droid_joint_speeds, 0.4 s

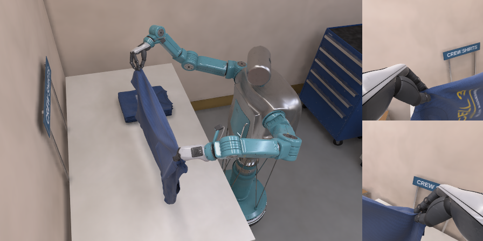R joints 99 22 -21 54 59 -87 18, 661 -221 1349, 16 54 -82, 97 8 25, 0, tips 14 34 125, 25 45 124, 4 50 125. L joints -30 128 48 60 140 -54 7, 605 391 1351, 26 -51 -82, -96 -8 -25, 0, tips 14 -35 125, 20 -49 125, 4 -49 126. Torso joints 331. Base. Camera 825 1092 2258, -21 -68 -70, -96 26 4

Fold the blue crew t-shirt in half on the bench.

[-0.38, 0.18, 0.09, 0.66, 0.07, -0.18, 0.31, 1.00, 0.000, 0.000, 0.000, 0.000, 0.000, 0.000, 0.000, 0.000, 0.000, 0.25, -0.29, -0.17, 0.53, -0.21, 0.09, 0.22, 1.00, 0.000, 0.000, 0.000, 0.000, 0.000, 0.000, 0.000, 0.000, 0.000, 0.000, 0.000, 0.000, 0.000]
